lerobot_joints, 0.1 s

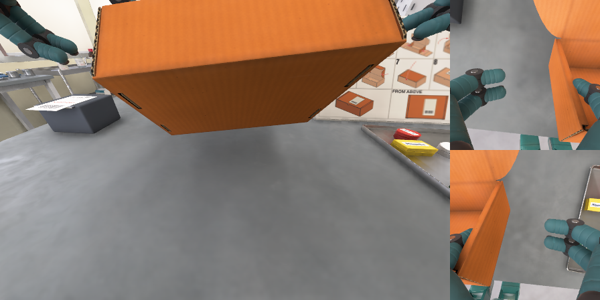R joints 130 78 -105 131 -87 66 -15, 415 -187 201, 34 2 -94, 5 -100 -1, 79, tips 0 -66 136, 12 30 130, -12 30 130. L joints 97 73 -69 133 -99 83 -5, 418 166 180, 38 -3 -92, 1 -100 4, 80, tips 0 67 136, 12 -30 131, -12 -30 130. Torso joints 471. Base. Head 0 34. Camera 194 0 190, 83 0 -56, 0 -100 0
{"right_j1.pos": 129.8, "right_j2.pos": 77.7, "right_j3.pos": -105.1, "right_j4.pos": 131.0, "right_j5.pos": -87.2, "right_j6.pos": 66.2, "right_j7.pos": -14.9, "right_grip.pos": 63, "right_thumb_x.pos": 0.0, "right_thumb_y.pos": -65.7, "right_thumb_z.pos": 136.1, "right_index_x.pos": 11.5, "right_index_y.pos": 30.0, "right_index_z.pos": 130.4, "right_middle_x.pos": -11.5, "right_middle_y.pos": 30.4, "right_middle_z.pos": 130.3, "left_j1.pos": 97.5, "left_j2.pos": 72.6, "left_j3.pos": -69.5, "left_j4.pos": 132.8, "left_j5.pos": -98.7, "left_j6.pos": 82.9, "left_j7.pos": -5.2, "left_grip.pos": 64, "left_thumb_x.pos": 0.0, "left_thumb_y.pos": 67.3, "left_thumb_z.pos": 136.3, "left_index_x.pos": 11.5, "left_index_y.pos": -30.3, "left_index_z.pos": 130.6, "left_middle_x.pos": -11.5, "left_middle_y.pos": -30.2, "left_middle_z.pos": 130.4, "t1.pos": 470.9, "forward.pos": 0.0, "left.pos": 0.0, "turn_left.pos": 0.0, "pan.pos": -0.1, "tilt.pos": 34.4}

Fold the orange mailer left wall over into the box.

{"right_j1.pos": 129.5, "right_j2.pos": 78.7, "right_j3.pos": -104.5, "right_j4.pos": 131.6, "right_j5.pos": -87.4, "right_j6.pos": 66.0, "right_j7.pos": -15.3, "right_grip.pos": 44, "right_thumb_x.pos": 0.0, "right_thumb_y.pos": -21.9, "right_thumb_z.pos": 125.7, "right_index_x.pos": 11.5, "right_index_y.pos": 30.4, "right_index_z.pos": 130.2, "right_middle_x.pos": -11.5, "right_middle_y.pos": 30.8, "right_middle_z.pos": 130.2, "left_j1.pos": 97.0, "left_j2.pos": 73.1, "left_j3.pos": -69.0, "left_j4.pos": 133.0, "left_j5.pos": -98.5, "left_j6.pos": 83.0, "left_j7.pos": -5.4, "left_grip.pos": 31, "left_thumb_x.pos": 0.0, "left_thumb_y.pos": 23.3, "left_thumb_z.pos": 126.3, "left_index_x.pos": 11.5, "left_index_y.pos": -32.3, "left_index_z.pos": 130.6, "left_middle_x.pos": -11.5, "left_middle_y.pos": -32.2, "left_middle_z.pos": 130.4, "t1.pos": 470.4, "forward.pos": -0.2, "left.pos": 0.0, "turn_left.pos": 0.0, "pan.pos": 0.0, "tilt.pos": 34.3}
